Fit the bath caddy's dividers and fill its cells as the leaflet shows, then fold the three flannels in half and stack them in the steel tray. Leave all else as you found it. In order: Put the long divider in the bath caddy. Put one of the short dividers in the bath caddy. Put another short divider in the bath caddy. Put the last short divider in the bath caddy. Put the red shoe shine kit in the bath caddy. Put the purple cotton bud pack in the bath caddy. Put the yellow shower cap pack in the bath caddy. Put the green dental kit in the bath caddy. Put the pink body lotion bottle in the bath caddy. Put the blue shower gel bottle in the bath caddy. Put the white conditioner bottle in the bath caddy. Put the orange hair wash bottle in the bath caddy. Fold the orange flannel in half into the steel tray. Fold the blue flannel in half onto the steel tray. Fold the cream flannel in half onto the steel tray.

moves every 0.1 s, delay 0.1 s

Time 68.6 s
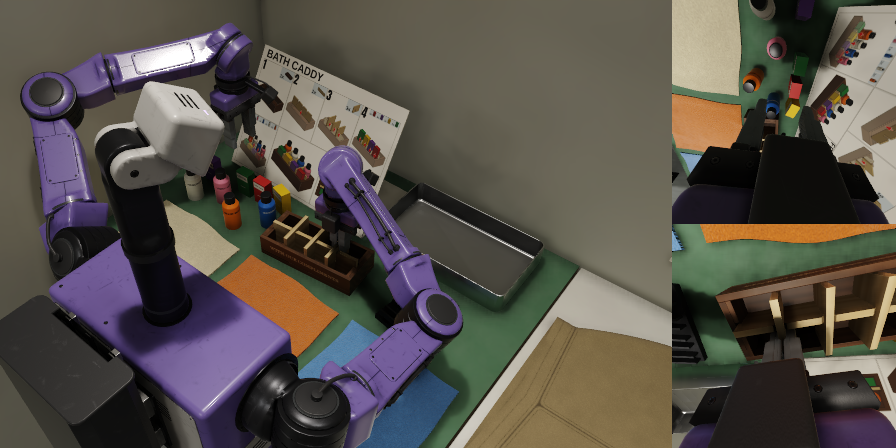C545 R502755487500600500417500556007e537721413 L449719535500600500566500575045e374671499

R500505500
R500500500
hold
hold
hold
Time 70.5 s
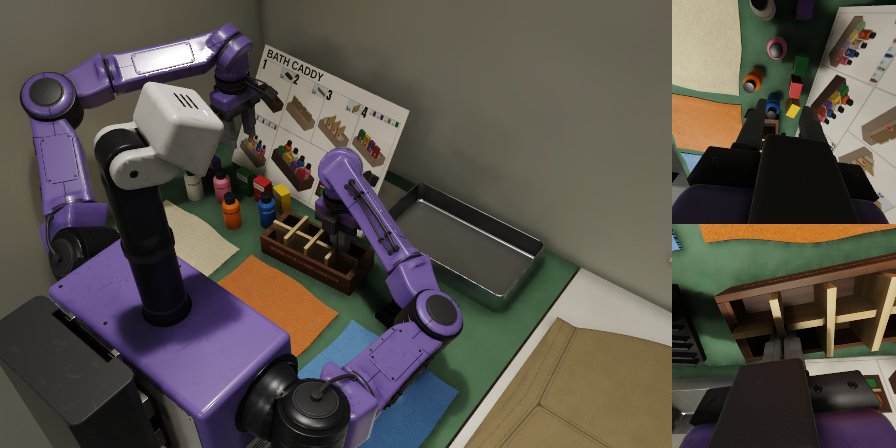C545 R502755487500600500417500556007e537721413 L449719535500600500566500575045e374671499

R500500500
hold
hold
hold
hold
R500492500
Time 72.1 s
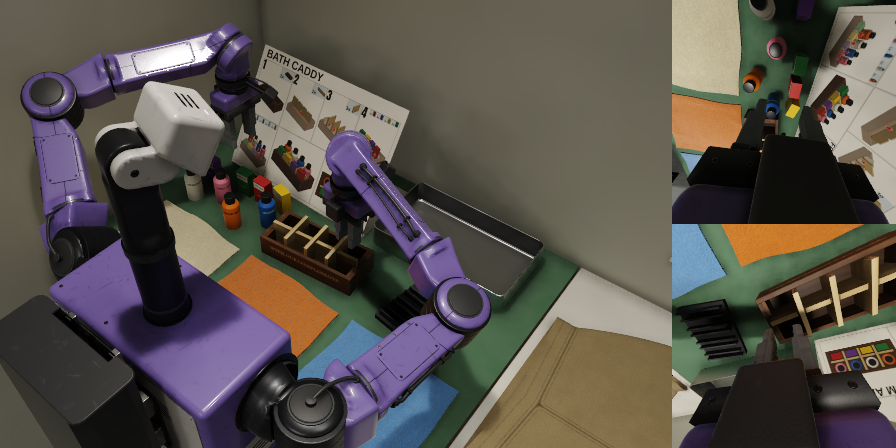C545 R506738477500600500433500575024e545707407 L449719535500600500566500575045e374671499

R511496473500520500503
R511496473499520500500
R511495473499520500500
R511496473499520501500
R511496473500520500503e513492474
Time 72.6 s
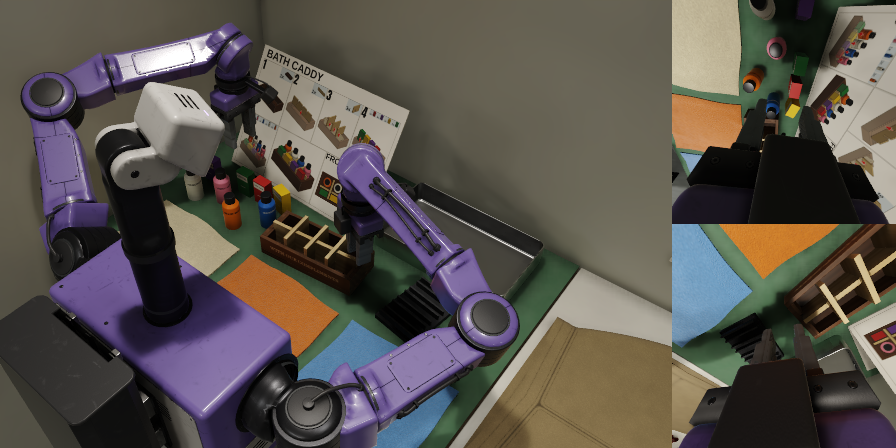C545 R511736464500600500461500592027e553702396 L449719535500600500566500575045e374671499

R511496473500520500500
R511495473499519500500
R511496473499519500500
R511495474499519500503
R511496474500520500500
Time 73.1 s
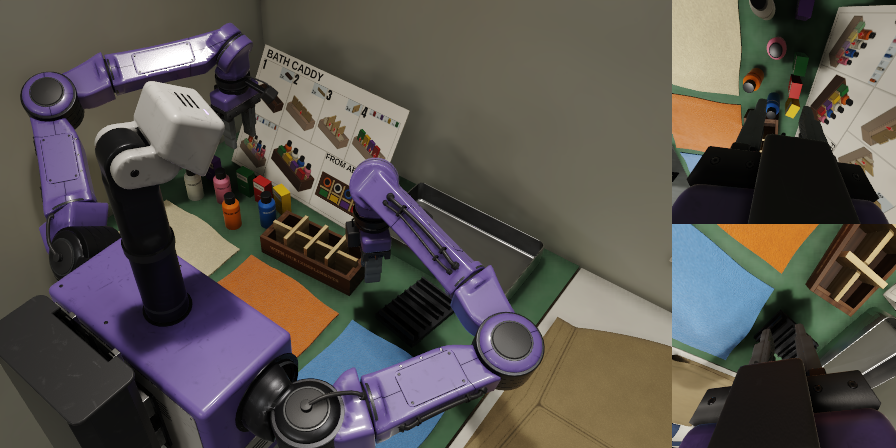C545 R516734452500600500491500600033e559697383 L449719535500600500566500575045e374671499

R512495473500520500500e506494471
R511495473499520500500
R511496473499519500503
R511496473499519500500
R511496473500520500500
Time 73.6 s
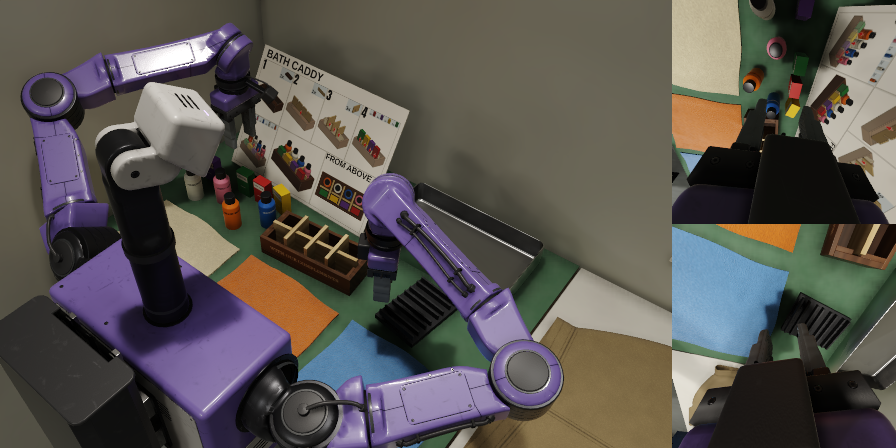C545 R521732439500600500523500597036e561694369 L449719535500600500566500575045e374671499

R511495473500520500500
R511495474499520500503
R511495474499519500500
R511496475499519501500e498502471
R509496479500515500500
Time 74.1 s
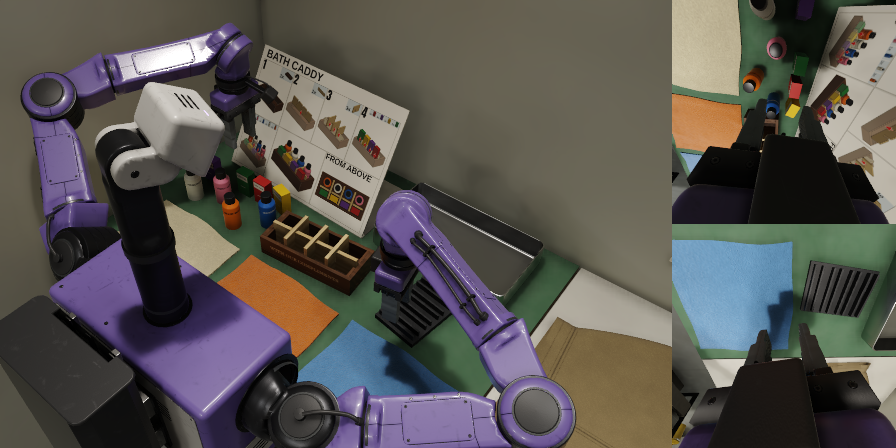C545 R526730427500600500552500585039e561691354 L449719535500600500566500575045e374671499

R507497484500511500500
R503498491499506500500
R501500497499503500500
hold
hold
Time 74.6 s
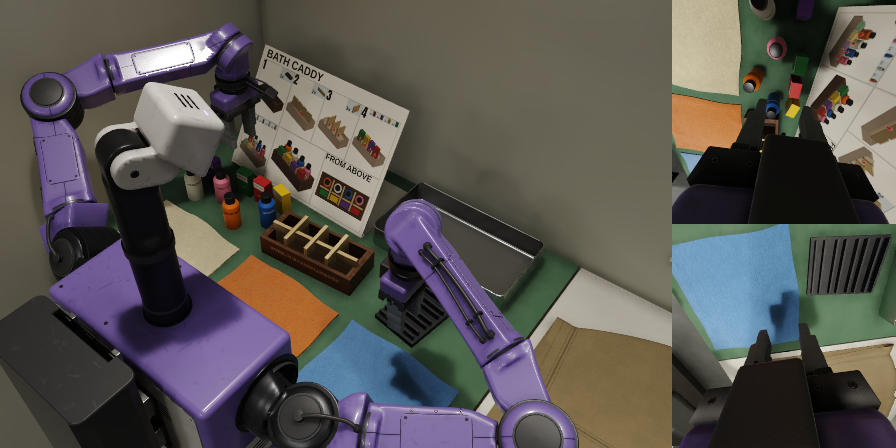C545 R528729422500600500563500577039e560692346 L449719535500600500566500575045e374671499

hold
hold
Le502489494
Le505478488
Le509470483
Le511469480
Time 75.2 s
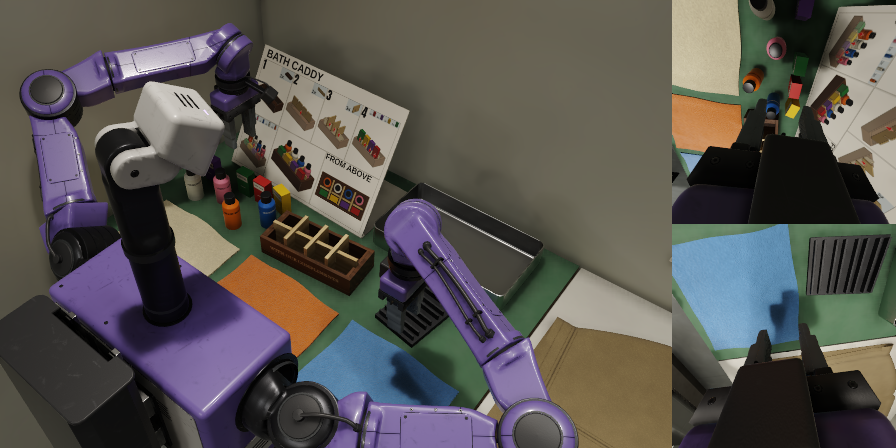C545 R528729422500600500563500577039e560692346 L449719535500600500566500575045e374667497

Le514468478
Le517469477
Le521470476
Le524471475
Le521478479
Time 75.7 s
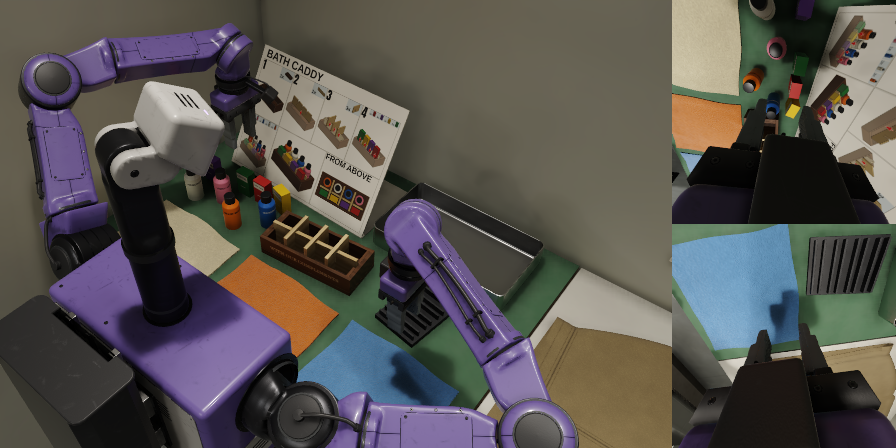C545 R528729422500600500563500577039e560692347 L449719535500600500566500575045e381653487

hold
hold
hold
L503507502500500500497
L508516502500499500500
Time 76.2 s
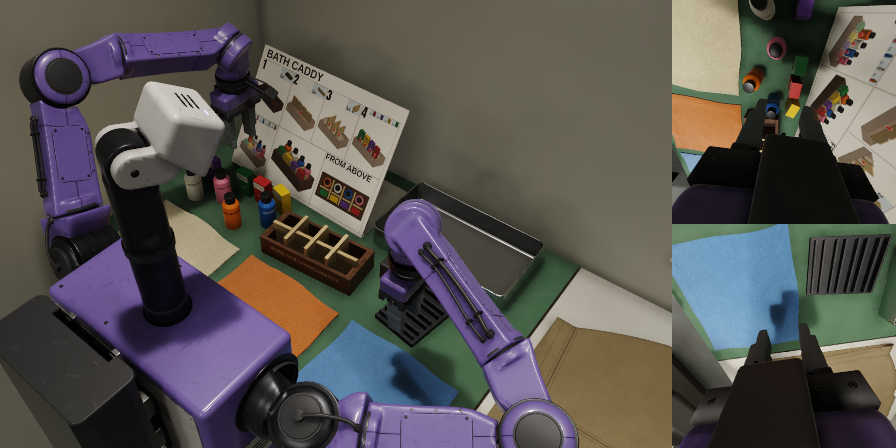C545 R528729422500600500563500578039e560692347 L449719535500600500566500575045e386647482

L514527504500499500497
L518533506500498500494
R500500500 L517536506e519511515
L515536505e517511513
L510533503500499499500e512510511
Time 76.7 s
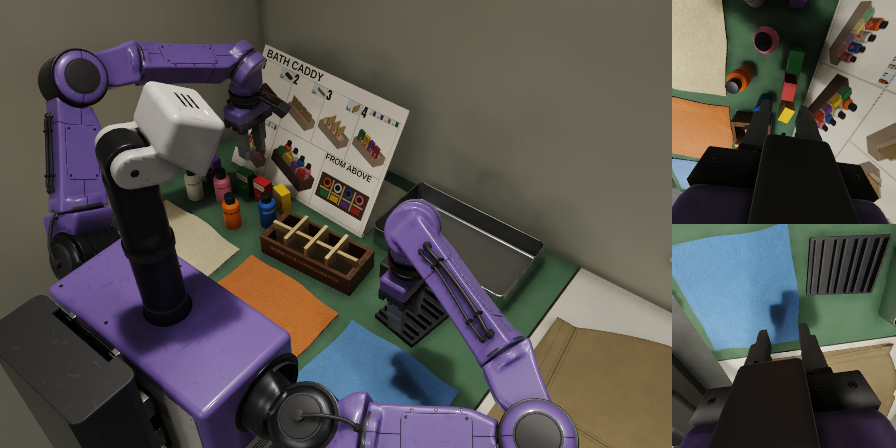C545 R528729422500600500563500577039e560692346 L455731537499600500564501577036e392651487

L505529501
L501522500
L500516500
L500509500501500500500
hold
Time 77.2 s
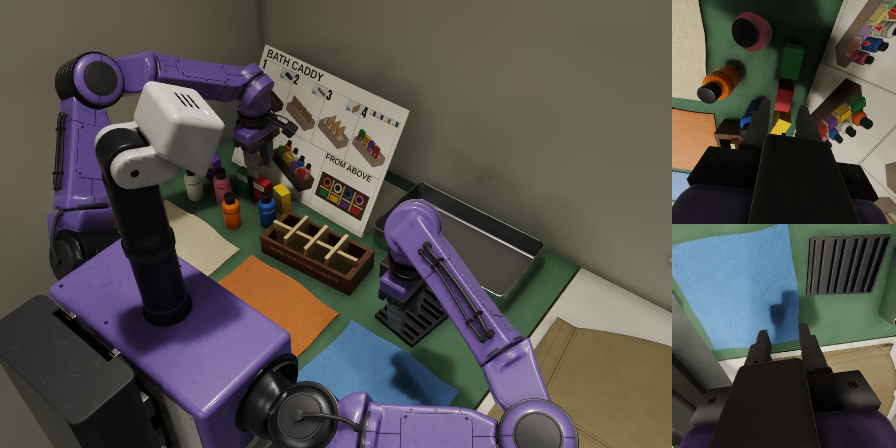C545 R528729422500600500563500578039e560692346 L458743537500600499563500577036e396655491

L500500500
hold
hold
L500504500
L500510500
L500517500
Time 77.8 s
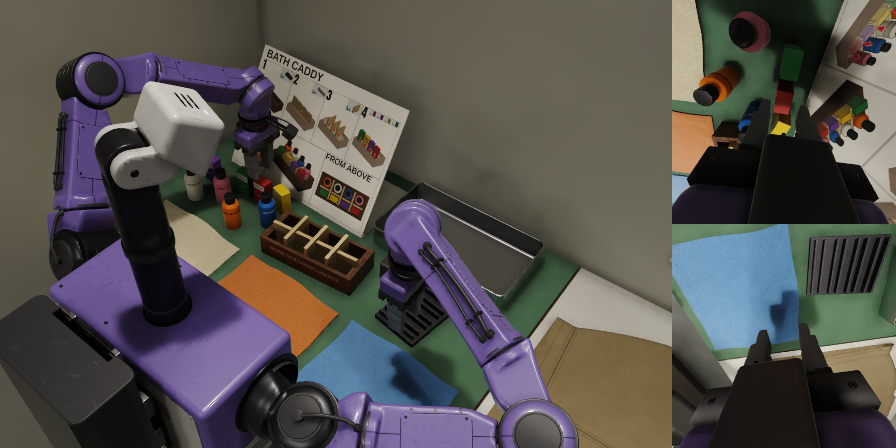C545 R528729422500600500563500577039e560692346 L458745537500600500563500577036e396655491

L501520500
L501519500
L501514500
L500508500
hold
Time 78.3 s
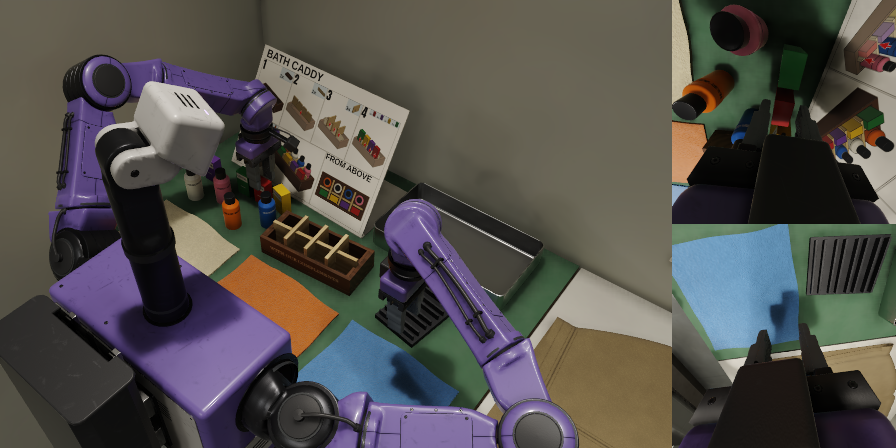C545 R528729422500600500563500578039e560692346 L458752538500600500563500577036e398658494

hold
hold
L500500500500500500482
hold
hold
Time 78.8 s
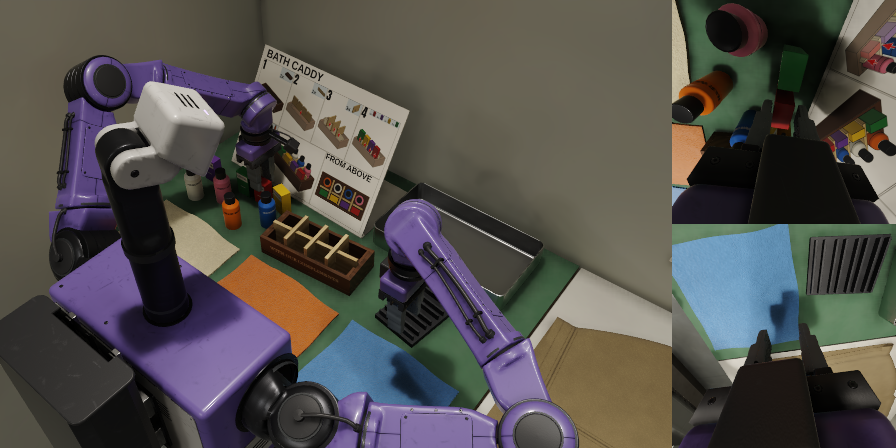C545 R528729422500600500563500578039e560692346 L458753538500600500563500577023e398659494

hold
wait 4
L500492499
L500482499
L500471500e496489490
L500464500e496487489
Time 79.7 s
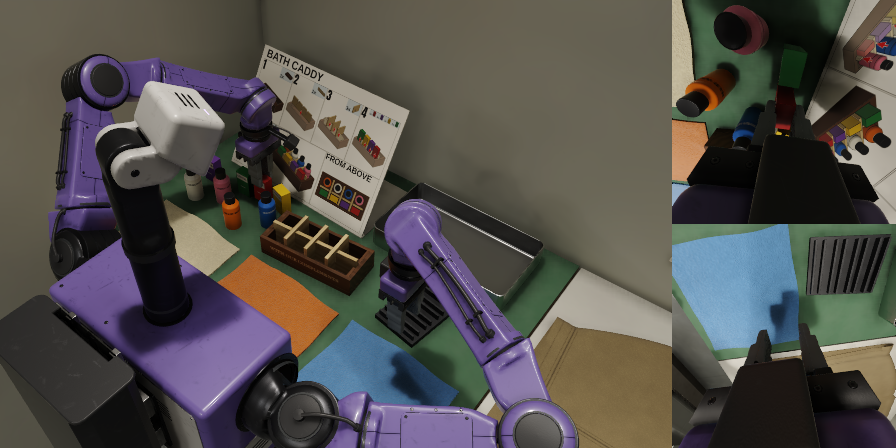C545 R528729422500600500563500578039e560692346 L458749537500600500563500577023e397658493

L500460500e496487488
L500459499e496488488
L501460498e498489488
L504463494e500489488
L514473482e504489487
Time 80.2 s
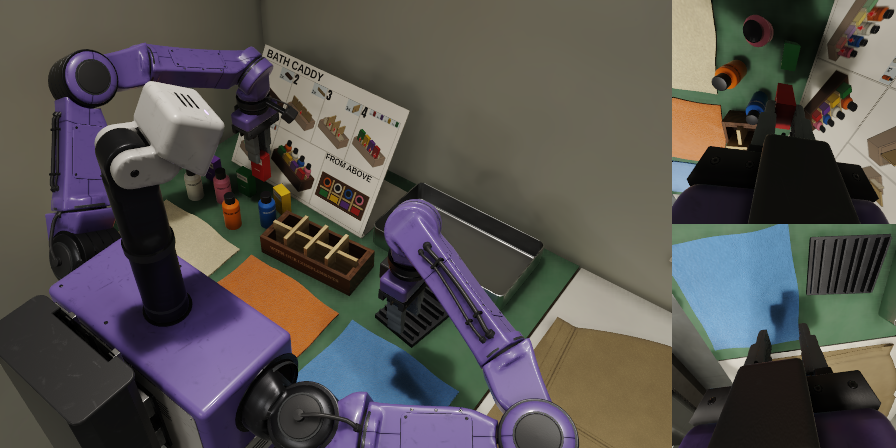C545 R528729422500600500563500577039e560692346 L458731537500600500563500577023e395652488

L523486469500499500500e509489487
L529496459500498500500e512490487
L531500456499498500500e513491488
L530502456499498500500e515493489
L530503457e516494489
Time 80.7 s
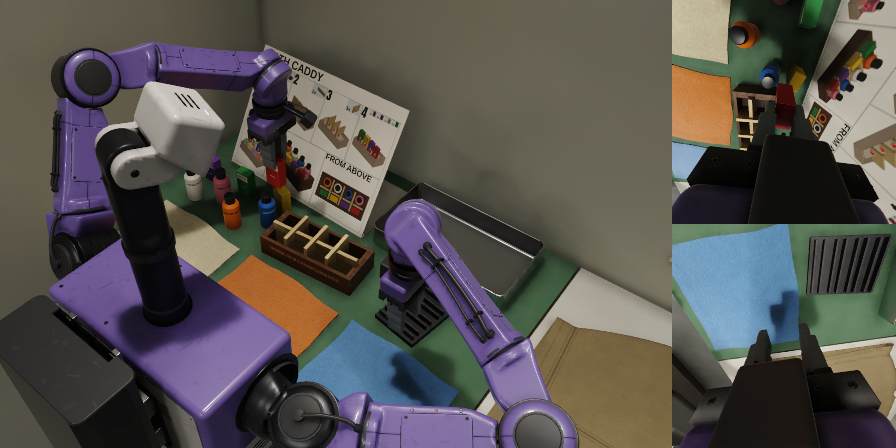C545 R528729422500600500563500577039e560692346 L469726521500600500562500579023e399647482

L530503457500498499500e517494488
L531502457500498499500e519495488
L531502456500498500500e520495488
L531502456499498500500e522497488
L531503456
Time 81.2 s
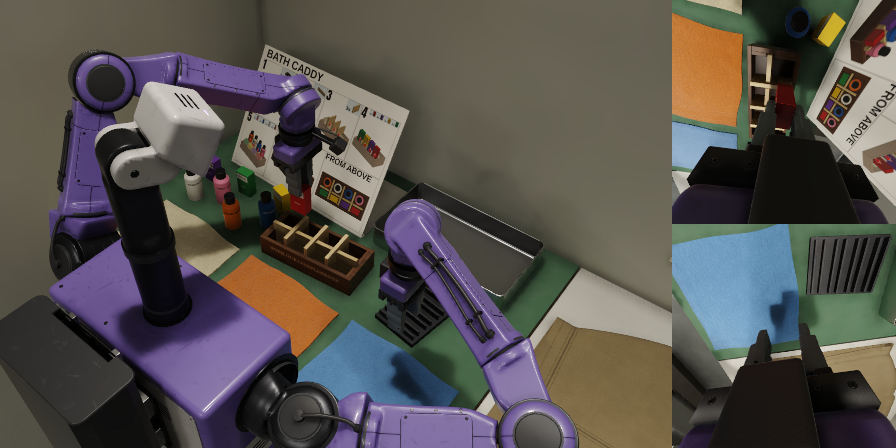C545 R528729422500600500563500577039e560692346 L483727501500600500559500581023e407644476

L531503457500498499500e520502495
L531502457500498499500
L530503458
L527507462499499500500
L522511468499499500500
